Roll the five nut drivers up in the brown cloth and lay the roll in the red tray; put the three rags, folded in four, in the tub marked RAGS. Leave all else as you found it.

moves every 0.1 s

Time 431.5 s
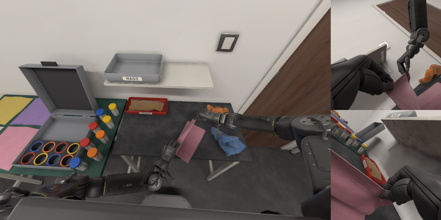C551 R547651362458586529428449548000t512537605i519542605m503540606r489538602l477540592e604572293 L518650321547547575475588460000t512466605i518457606m503460606r490462601l477460592e424619266

R493495504499500499500 L494498499
hold
hold
hold
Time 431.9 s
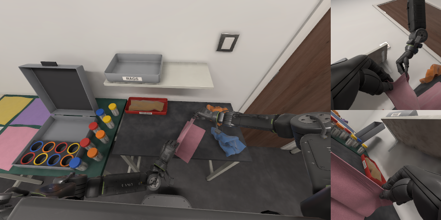C551 R546650363458586528428450548000t512537605i519542605m503540606r489538602l477540592e603571294 L517650321547547575475588461000t512466605i518457606m503460606r490462601l477460592e423618266

R500500499
hold
R497499501500500499500 L496498500
R493496504499500497500 L491496504
R488494507498500496500 L486493508
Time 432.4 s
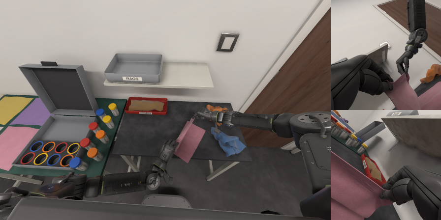C551 R546650363459587528428450548000t512537605i519542605m503540606r489538602l477540592e603571295 L516649321547547575475588461000t512466605i518457606m503460606r490462601l477460592e422618267

R485493509497500495500 L483492510
R484493509497500495500 L481492510
R484493509497500495500 L481492510
R491496504497500495500 L490495504
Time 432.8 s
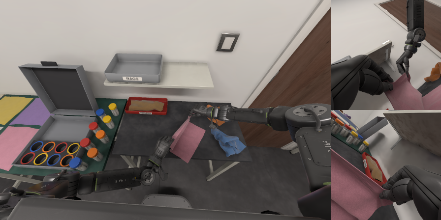C551 R540648367464590524425457550000t512537605i519542605m503540606r489538602l477540592e599567299 L510647325547547575475588460000t512466605i518457606m503460606r490462601l477460592e417615268

R503500497496500494500 L505500494
R514504490496500494500 L519505486
R521506486496500493500 L526508482
R522510485495500493500 L527511481
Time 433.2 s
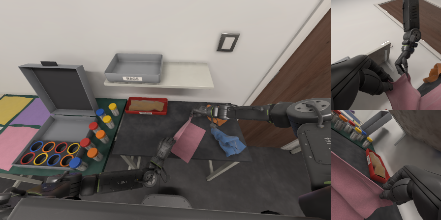C551 R543649365471594520422465552000t512537605i519542606m503540606r489538602l477540592e600564299 L514648323547547575475588461000t512466605i518457606m503460606r490462601l477460592e420617267

R521513485494500492500e505497497 L525514481
R520516486494500492500 L524518482
R520518486495500492500 L523519483
R519520486495500492500e500502499 L522520484
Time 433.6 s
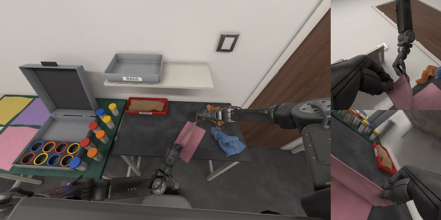C551 R551655360480597513420476554000t512537605i519542606m503541607r489538602l477540592e601563298 L523654317547546575475589461000t512466605i518457606m503460606r490462601l477460592e430621264

R516520488495500491500e497504502 L518520486
R513521490494500491500e494505503 L516521488
R511521492494500491500e492505504 L514521489
R509519493495500492500e491506505 L511519491
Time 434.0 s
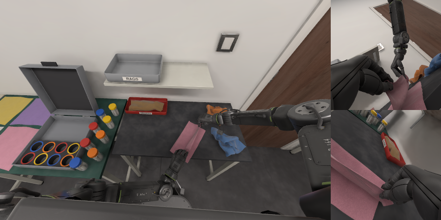C551 R557663356490599506418488555000t512538605i519542606m503541607r489538602l477540592e600565299 L530662313547546575475589461000t512466605i518457606m503460606r490462601l477460592e439624263

R506516495496500494500e492506504 L508516493
R503513496498500496500 L505513494
R503511497498500496500 L504511495
R503510497498500497500 L503510496
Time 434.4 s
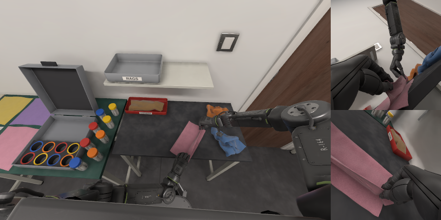C551 R559668354496600502417495556000t512538605i519542606m503541607r489538602l477540592e598567300 L533667311547546575475589461000t512466605i518457606m503460606r490462601l477460592e444625262

R502511498498500497500 L503511497
R502509498499500497500 L502509497
R501505498499500498500
R500501499
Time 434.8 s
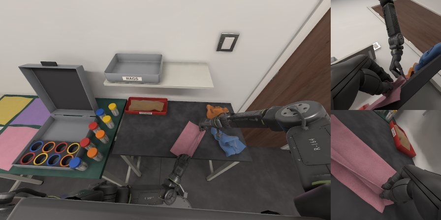C551 R560671354499600500417499556000t512538605i519542606m503541607r489538602l477540592e596568301 L534670310547547575475589461000t512466605i518457606m503460606r490462601l477460592e448625261

hold
hold
L500498500
L500496500t502480492i498512495m500505496r500499500l500499500
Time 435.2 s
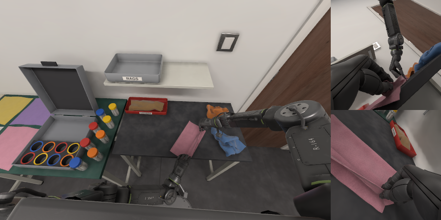C551 R560671354499600500417499556000t512538605i519542606m503541607r489538602l477540592e595568301 L534670310547547575475588460000t512466605i518457606m503460606r490462601l477460592e448625261

L501495501t501494497i499500499m500496498r499492501l499494500
L500495501t501498499m500496499r499494501l500495500
L498495498t501505499i500494499m501491499r499490501l500492500
Rt503523489 L496494495t501503500i500498499m501496500r500497500l500496500
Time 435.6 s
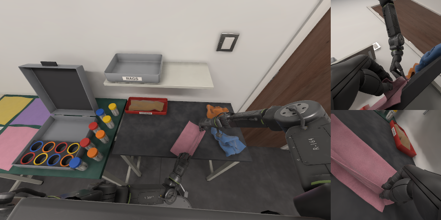C551 R560671354500600500417500556000t512538605i519542606m503541607r489538602l477540592e595568301 L534669310547547575475588460000t512466604i518454605m503455605r489455602l477455592e447625261

R500499497t503516493i498489495m501495496r500503500l499503500 L494494491t501509500i500492499m501492500r500493500l500493500
R502498496t501507497i499495498m501498498 L493494489t500504500i500496500m500497500r500497500
R503498496t501494500i499505500m500507499r500506499l499509500 L492495487t500508500i500492500m500493500r500492500l500492500
R504498496t500497500i499501500m500502499r500504500l500505500 L491495486t500503500i500497500m500497500r500496500l500495500
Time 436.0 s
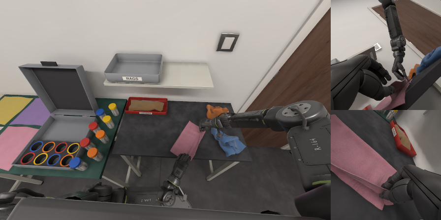C551 R561671353500600500417500556000t512537604i519544606m503543606r489541602l476543592e596568301 L532667307547547575475588460012t513473604i518448605m504448605r489448602l477447592e443625260

R504498496t501491500i498505499m500507499r500508500l500508500 L491496486t500507500i500493500m500492500r500492500l500492500
R504497496t501496500i499501499m500503499r500503501l500502500 L491498487t500503500i500498500m500497500r500497500l500496500
R504497496t500493500i499507499m500507500r500507500l500506500 L492502491t500507500i500493500m500493500r500493500l500492500
R504497496t500498500i500503500m500502500r500503500l500502500 L491509495t500503500i500497500m500498500r500497500l500497500
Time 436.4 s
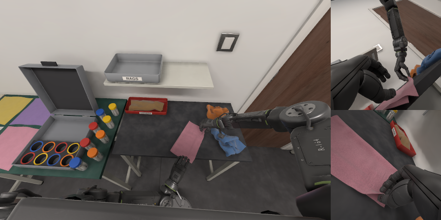C551 R563671352500600500417500556006t513530605i517548605m503549605r489548602l477550592e598567300 L529666303547547575475588460024t513479604i518442605m504442605r489442602l477440592e440625258

R504498496t500494500i500507500m500506500r500508500l500507500 L488516499t500508500i500492500m500493500r500493500l500493500
R504497496t500490500i501510500m500510500r500510500l501509500 L486521503t500511500i500489500m500489500r500489500l500490500
R502492497t500485500i500515500m500514500r500514500l500512500 L484520507t500515500i500486500m500485500r500486500l500488500
R501487498m500511500l500511500 L484517510r500489500
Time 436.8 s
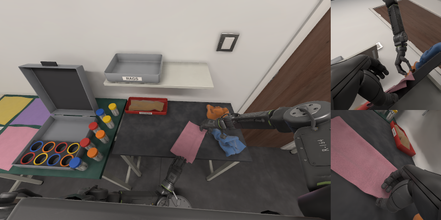C551 R564669351500600500417500556027t513520605i518559605m503559605r489559602l477560592e600566299 L525673304547547575475589461047t512490604i518430605m504430605r489430602l477428592e440625258

R499481499r500507500l500508500 L486511513
R499477499i500502500 L488506513l500497499
R499471499m500501500 L492502509l500498499
R500468499
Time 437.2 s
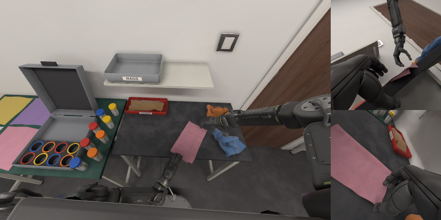C551 R564662351500600500417499556040t513513605i517566605m503565605r489566602l477568592e602559299 L520676308547547575475588461059t512497604i518425605m504425605r489424602l477423591e440625260

R500468499 L498500501
R499471499
R499480499
hold
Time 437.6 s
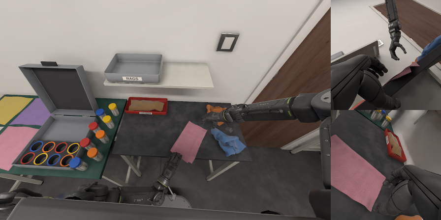C551 R564652351500600501417499556040t513513605i517566605m503566605r489566602l477568592e604550297 L520676308547547575475588461059t512497604i518425605m504425605r489424602l477423591e440624260

hold
hold
L502502503
L505504506
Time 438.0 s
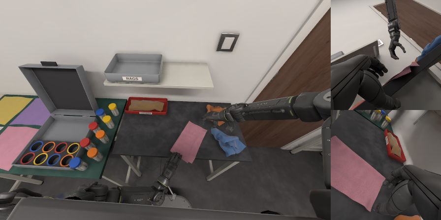C551 R564651351499600500417500556040t513513605i517566605m503566605r489566602l477568592e604550297 L520676309547547575475588460059t512497604i518425605m504425605r489424602l477423591e440624260

L508506509
L508508509
L505509507
L502508504
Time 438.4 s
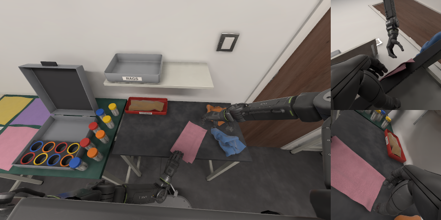C551 R564651351499600500417500556040t513513605i517566605m503566605r489566602l477568592e604550297 L523679312547547575475588461059t512497604i518425605m504425605r489424602l477423591e446625262

hold
L499502499
L498500497
L496500494
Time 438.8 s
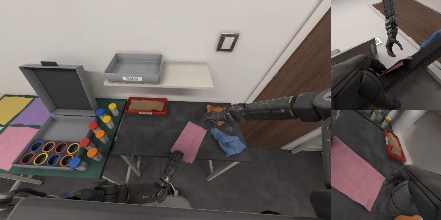C551 R564651351499600500417500556040t513513605i517566605m503566605r489566602l477568592e604550297 L523680312547547575475588461059t512497604i518425605m504425605r489424602l477423591e448625262

L495500492
L494500491t500498500i500502500r500502500l500502501
L494499491m500502500l500503501
L494498491t500496500i500504500m500503500r500503500l500504501
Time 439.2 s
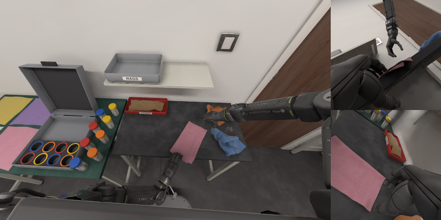C551 R564651351499600500417499556040t513513605i517566605m503566605r489566602l477568592e604550297 L521681310547547575475588460058t512496604i518426605m504425605r489425602l477424591e446625260

L495497492t500496500m500501500r500506500l500506500
L496496494t500490500i500506500m500502500r500506500l500505500
L497495496t500495500m500505500r500504500
L498494497t500495500i500506500m500508500r500505500l500504500
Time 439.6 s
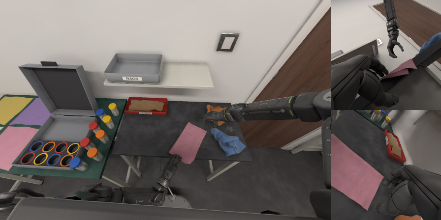C551 R564651351499600500417499556040t513513605i517566605m503566605r489566602l477568592e604550297 L520679308547547575475588460046t513489604i518432605m504428605r489431602l477430592e443625260

L499494499t500496500i500505500m500505500r500505500l500505500
L500494500i500505500m500506500r500505500l500505500
L500494501t500496500i500504500m500505500r500505500l500505500
L500494501t500494500i500506500m500507500r500505500l500505500
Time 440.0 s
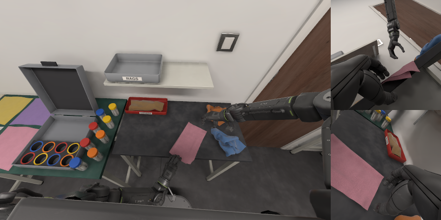C551 R564651351499600500417500556040t513513605i517566605m503566605r489566602l477568592e604550297 L520677308547547575475588460035t513485604i518437605m504436605r489437602l477436592e441625260

L500494502t500491500i500504500m500507500r500505500l500505500
L501494502t500494500i500505500m500506500r500507500l500505500
L501494502t500492500i500509500m500505500r500505500l500505500
L501495501t500497500i500503500m500505500r500505500l500505500
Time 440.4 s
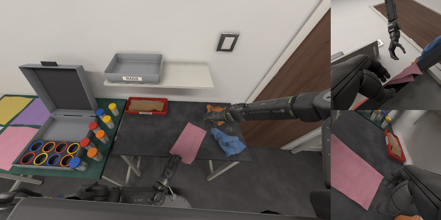C551 R564651351499600500417500556040t513513605i517566605m503566605r489566602l477568592e604550297 L521675308547547575475588460020t513477604i518444605m504443605r489444602l477442592e440624260

L500495501t500497500i500504500m500505500r500505500l500505500
L500495501t500496500i500504500m500505500r500505500l500505500
L500496501i500504500m500505500r500505500l500505500
L500497501t500496500i500504500m500505500r500505500l500505500
